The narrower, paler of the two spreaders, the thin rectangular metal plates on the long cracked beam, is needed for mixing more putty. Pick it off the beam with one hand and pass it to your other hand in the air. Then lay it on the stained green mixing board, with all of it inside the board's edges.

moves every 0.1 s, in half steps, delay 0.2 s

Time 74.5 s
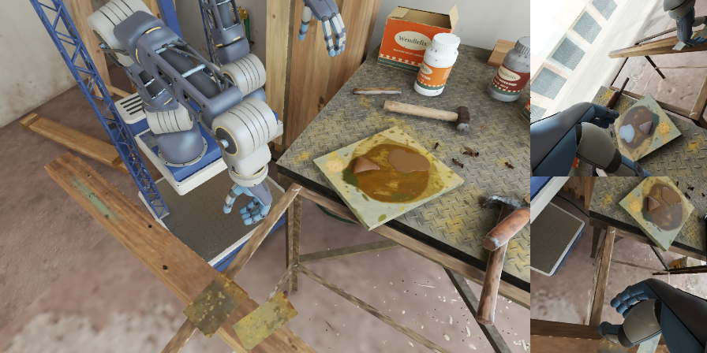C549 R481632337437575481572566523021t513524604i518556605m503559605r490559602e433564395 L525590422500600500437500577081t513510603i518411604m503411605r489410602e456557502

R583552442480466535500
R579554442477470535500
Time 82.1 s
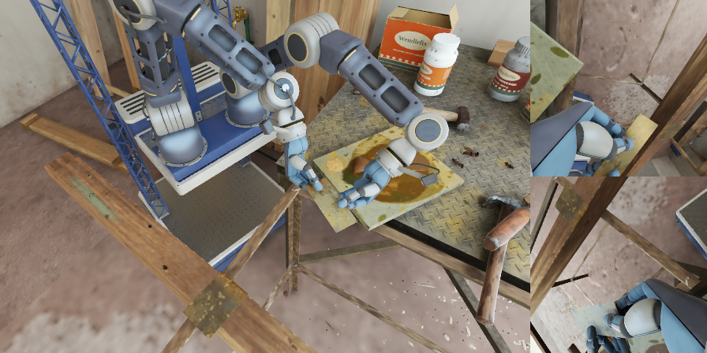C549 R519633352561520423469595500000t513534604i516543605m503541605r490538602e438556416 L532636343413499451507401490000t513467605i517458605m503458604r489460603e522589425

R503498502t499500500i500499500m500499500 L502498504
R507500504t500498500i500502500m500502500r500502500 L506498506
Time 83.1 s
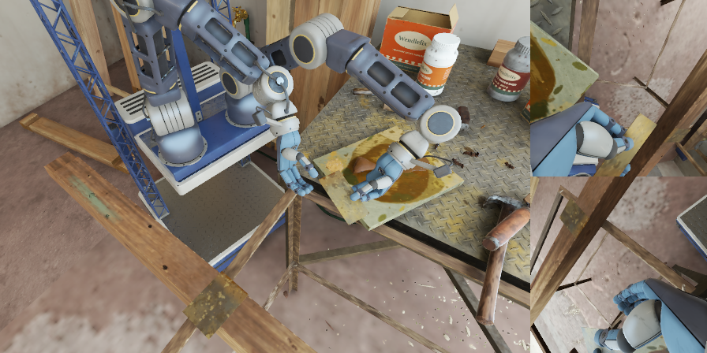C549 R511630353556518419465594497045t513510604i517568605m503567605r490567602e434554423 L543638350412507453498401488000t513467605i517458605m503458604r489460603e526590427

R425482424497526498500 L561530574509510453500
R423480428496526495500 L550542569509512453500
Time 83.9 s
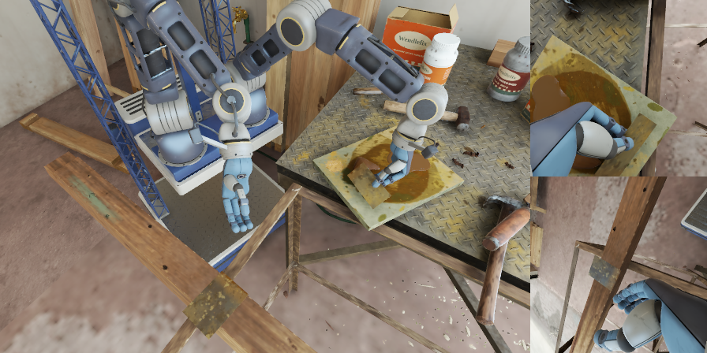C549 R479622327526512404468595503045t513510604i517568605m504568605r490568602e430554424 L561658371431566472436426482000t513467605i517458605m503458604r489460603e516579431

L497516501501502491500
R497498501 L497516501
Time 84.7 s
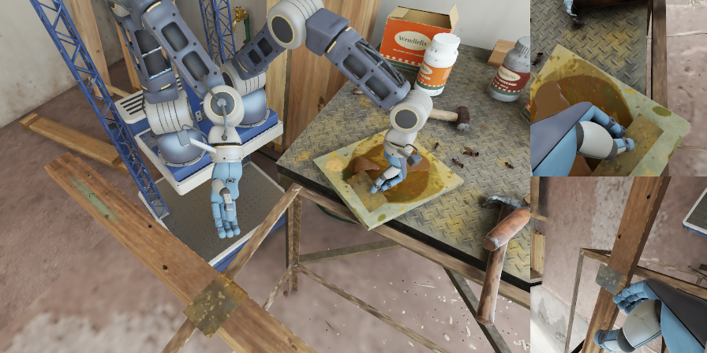C549 R476622325524511403469595503045t513510604i517568605m504568605r490568602e429554424 L561662371437573474429432483000t513468605i517458605m503459604r489460603e513578430

Lt501480492i500506497r500502499
R501498503
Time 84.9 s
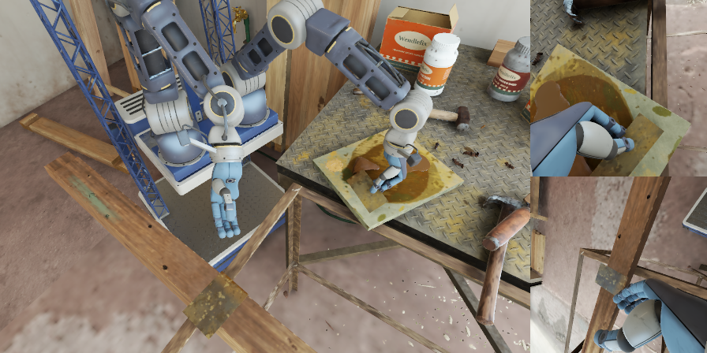C549 R476622325524511403469595503045t513510604i517568605m504568605r490568602e429554424 L561662371437573474429432483000t513468605i517459605m503459604r489460603e513578430

hold
hold
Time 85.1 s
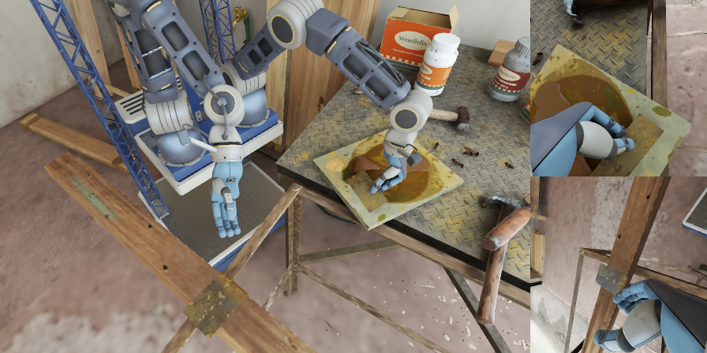C549 R476621325524511403469595503045t513510604i517568605m504568605r490568602e430554424 L561662371437573474429432483000t513468605i518458605m503459604r489460603e513578430

L499498502500500500500
hold
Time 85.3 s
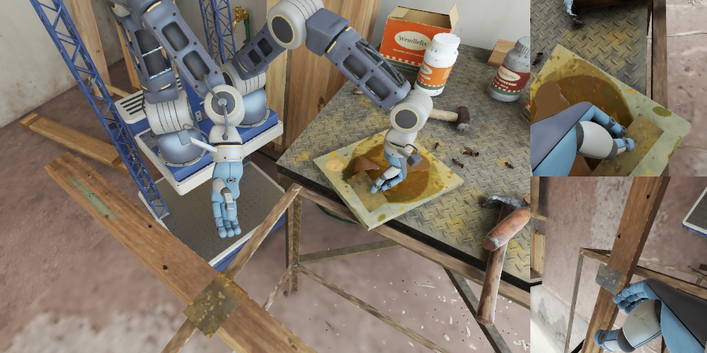C549 R476622325524511403469595503045t513510604i517568605m504568605r490568602e430554424 L561662371437573474429432483000t513468605i518458605m503459604r489460603e513578430

hold
hold
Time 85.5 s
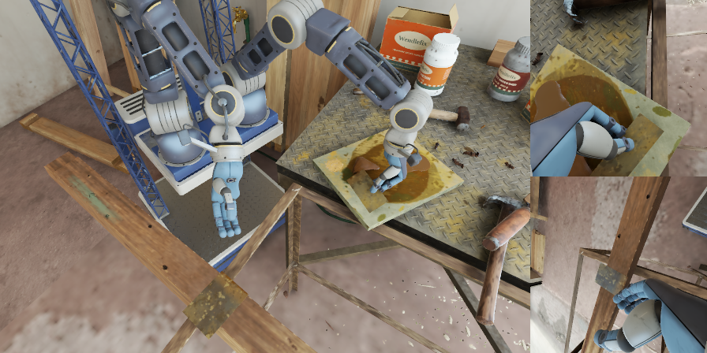C549 R476622325524511403469595503045t513510604i517568605m504568605r490568602e430554424 L561661371437573474429432483000t513468605i518458605m503459604r489460603e513578430

L496502499507496490500t501483493i499505498r501503499
L493502500514492478500t500493498i500502500m500501500r500501499
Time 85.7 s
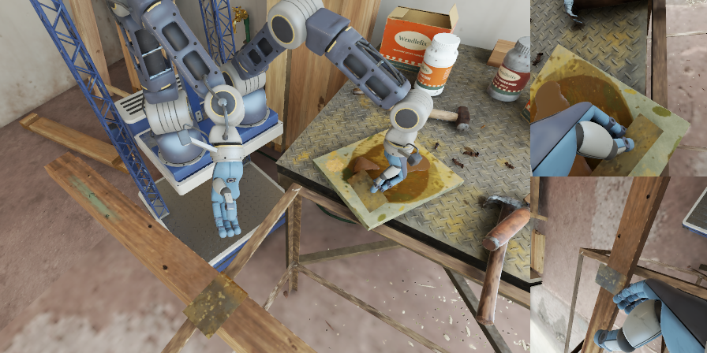C549 R476622325524511403469595503045t513510604i517568605m504568605r490568602e430554424 L561661371437573474429432483000t513468605i518458605m503459604r489460603e513578430

L491500499517492471500t500501500i500499500m500499500r500499500
L494498498516494468500t500502500i500498501m500497500r500497500
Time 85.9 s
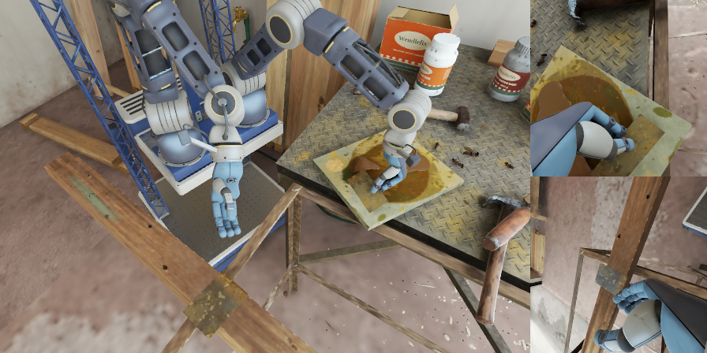C549 R476622325524511403469595503045t513510604i517568605m504568605r490568602e429554424 L561662371443578476425438478000t513469605i518458606m503458604r489459603e510578428

L492496497518496466500t500504500i500497501m500495500r500497500
L491496499518496466500t500512499i500485499m499484501r499483499
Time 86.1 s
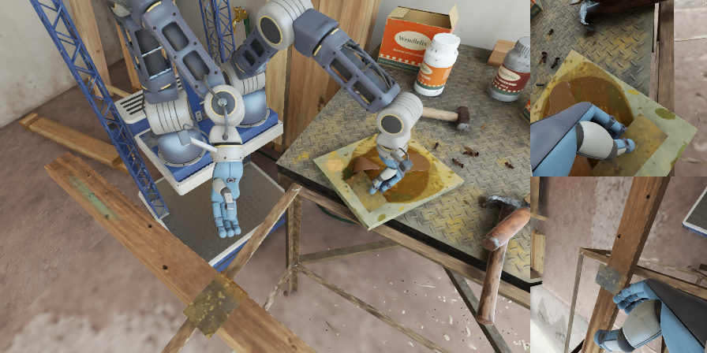C549 R476622325524511403469595503045t513510604i517568605m504568605r490568602e430554424 L561662371453586479419449473002t513471605i518456606m503457604r488457603e504577426

L493498500518496466500t500526498i500473498m500478501r500468498
L496498499516496465500t500522498i499477498r502473498
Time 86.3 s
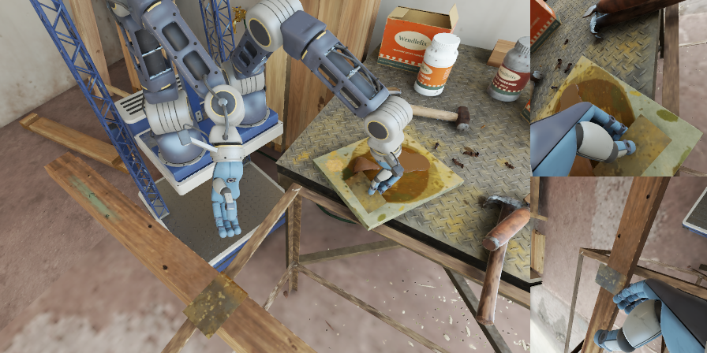C549 R476622325524511403469595503045t513510604i517568605m504568605r490568602e430554424 L560662371464592485413461469010t513474605i518452607m503451605r488452603e499576424

L497498501515494467500t500511499i500486499m501487500r502488499
L499498502514494471500t500501500
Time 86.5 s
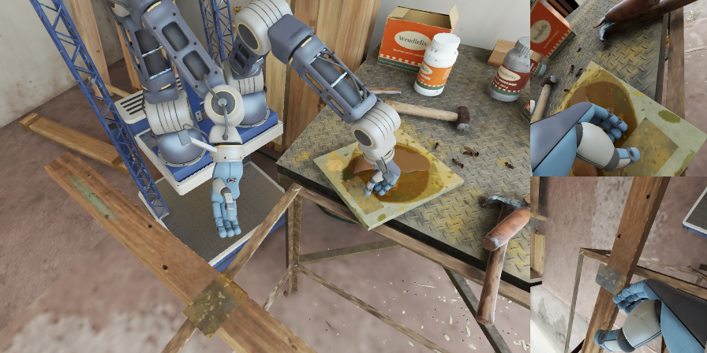C549 R476622325524511403469595503045t513510604i517568605m504568605r490568602e430554424 L560662371473596489410471466037t513487605i518437606m502439606r488434603e496577422

L501498503511496476500i500499500
L503496502508496481500
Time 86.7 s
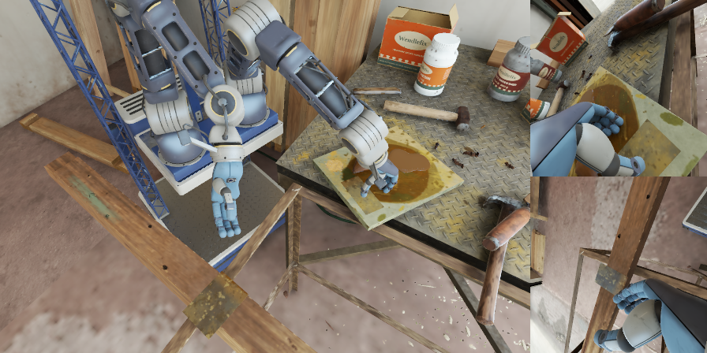C549 R476621325524511403469595503045t513510604i517568605m504568605r490568602e430554424 L561662371488599494408486463051t513493604i518429605m503431605r490428602e488579418

L507488504505496489500i500501500m500499500
L508476506
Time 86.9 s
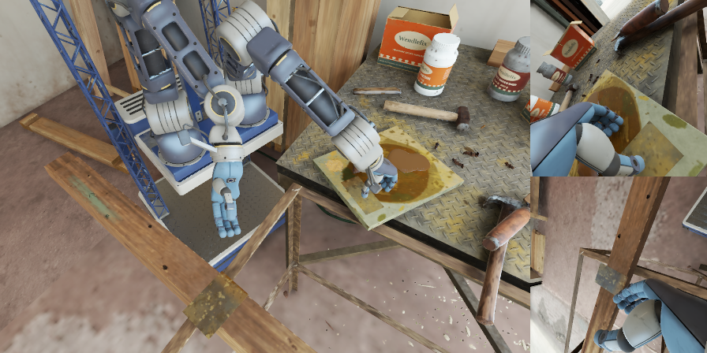C549 R476622325524511403469595503045t513510604i517568605m504568605r490568602e430554424 L561662372495600497408494461051t513492604i517429605m503430605r490429602e485580416

L511456509499500502500
L513438516498500506500
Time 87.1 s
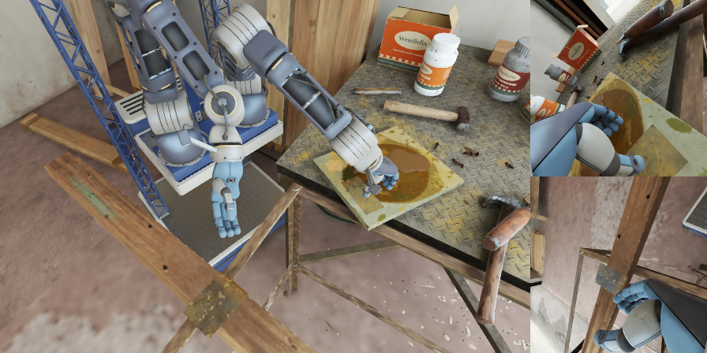C549 R476622325524511403469595503045t513510604i517568605m504568605r490568602e430554424 L562661372497600498408496460050t513492604i518429605m503430605r490429602e484580415

L514420519496500509500
L515410522494500513500
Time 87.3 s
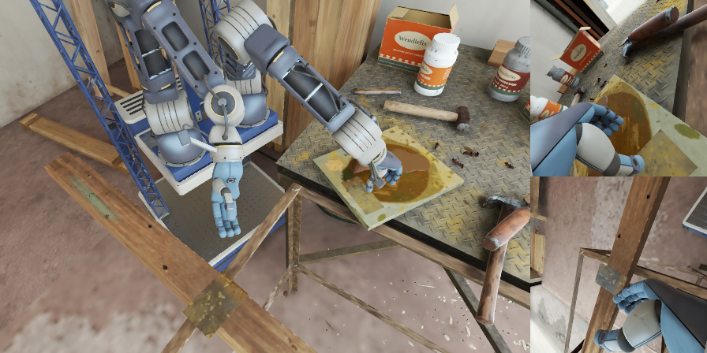C549 R476622325524511403469595503045t513510604i517568605m504568605r490568602e430554424 L564653373495600498408494460050t513492604i518429605m503429605r490429602e486577419

L511414519492500516500
L510428518493502517500
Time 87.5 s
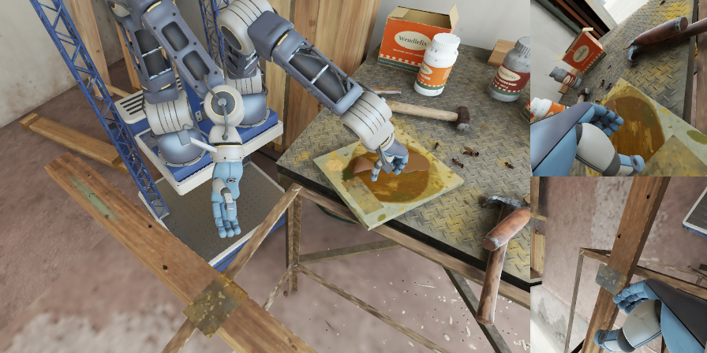C549 R476622325524511403469595503045t513510604i517568605m504568605r490568602e430554424 L565644375490599496409489460050t513492604i518429605m503429605r490429602e488573424

L507448514495502511500
L503466509497500508500
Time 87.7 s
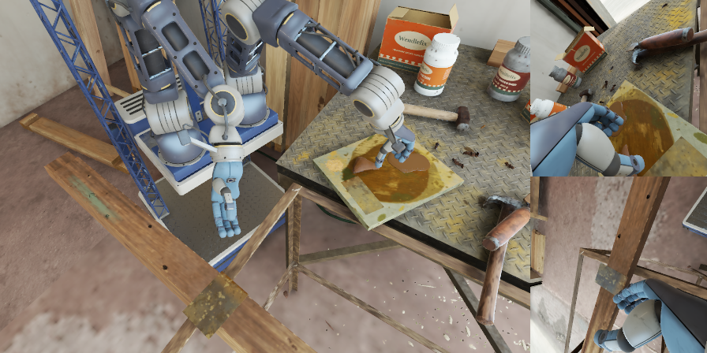C549 R476622325524511403469595503045t513510604i517568605m504568605r490568602e429554424 L566636377484598493410483461050t513492604i518429605m503429605r490429602e491571427

L499482504
hold
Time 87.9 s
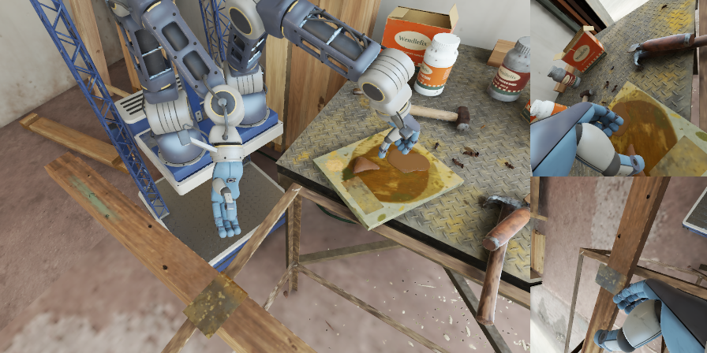C549 R476622325524511403469595503045t513510604i517568605m504568605r490568602e430554424 L567632378481598492410479461050t513492604i518429605m503429605r490429602e492570429

hold
hold
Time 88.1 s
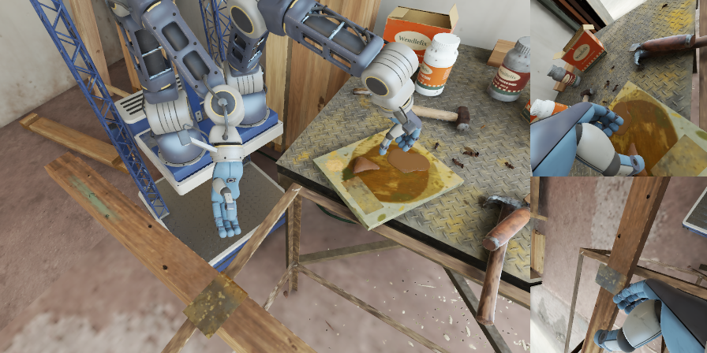C549 R476622325524511403469595503045t513510604i517568605m504568605r490568602e430554424 L567632378481598492410479461050t513492604i518429605m503429605r490429602e492570429

hold
hold
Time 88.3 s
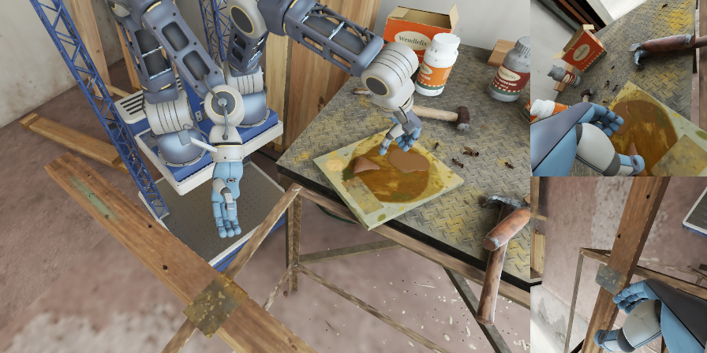C549 R476622325524511403469595503045t513510604i517568605m504568605r490568602e430554424 L567632378481598492410479461050t513492604i518429605m503429605r490429602e492570429

hold
hold
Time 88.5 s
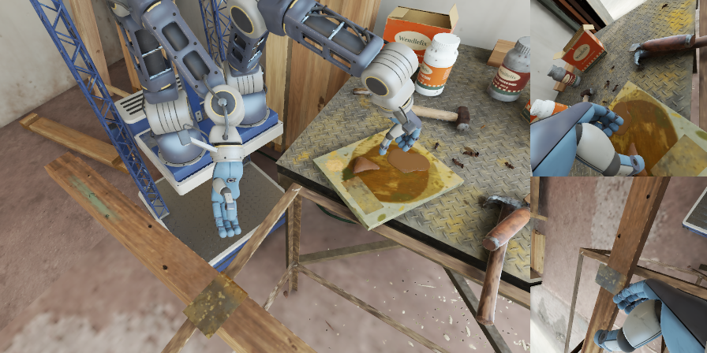C549 R476622325524511403469595503045t513510604i517568605m504568605r490568602e430554424 L567632378481598492410479461050t513492604i518429605m503429605r490429602e492570429

hold
L501498503
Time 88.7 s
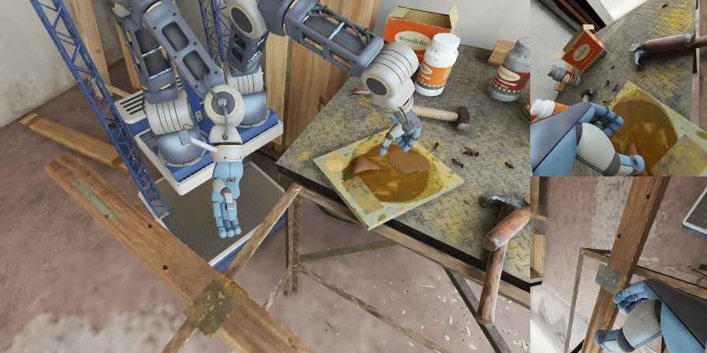C549 R476622325524511403469595503045t513510604i517568605m504568605r490568602e430554424 L567632378481598492410479461050t513492604i518429605m503429605r490429602e492570429

hold
L499498502
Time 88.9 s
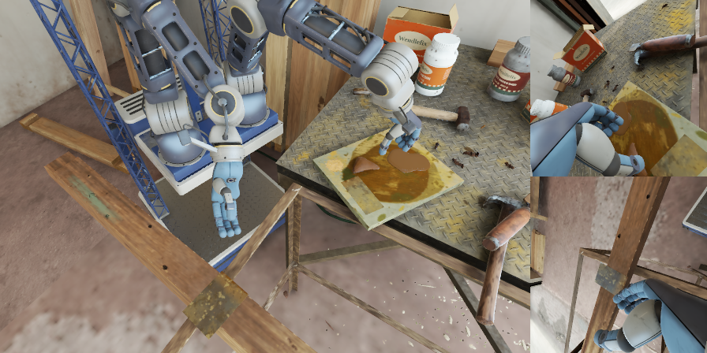C549 R476622325524511403469595503045t513510604i517568605m504568605r490568602e430554424 L567632378481598492410479461050t513492604i518429605m503429605r490429602e492570429

hold
hold
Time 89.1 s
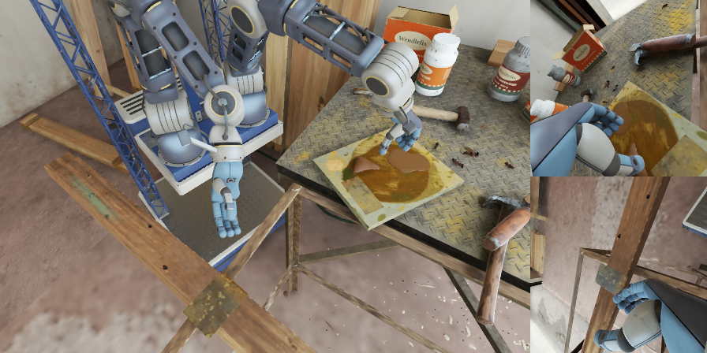C549 R476622325524511403469595503045t513510604i517568605m504568605r490568602e430554424 L567632378481598492410479461050t513492604i518429605m503429605r490429602e492570429

hold
hold
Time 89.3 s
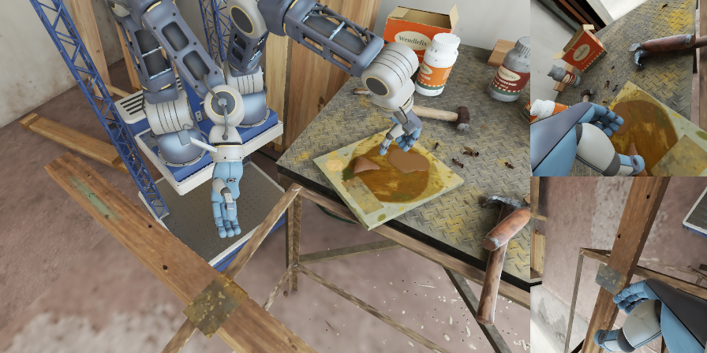C549 R476622325524511403469595503045t513510604i517568605m504568605r490568602e430554424 L567632378481598492410479461050t513492604i518429605m503429605r490429602e492570429

hold
hold
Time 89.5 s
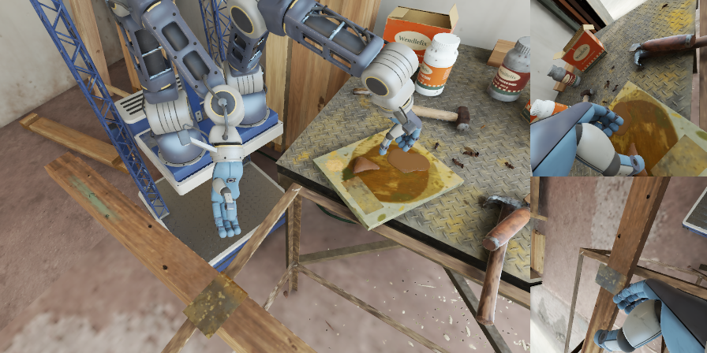C549 R476622325524511403469595503045t513510604i517568605m504568605r490568602e430554424 L567632378481598492410479461050t513492604i518429605m503429605r490429602e492570429

done
